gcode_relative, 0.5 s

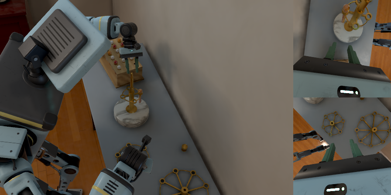R 478 -170 222, 8 43 -90, 98 -21 -1, 46. L 418 396 181, 13 -50 -86, -96 -28 2, 36. Base. Camera 481 -730 1220, 1 67 -74, 100 3 5

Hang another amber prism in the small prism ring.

T2 G91 G1 X-38.7 Y96.4 Z-7.3 A7.6 B2.2 C9.2 S35.9
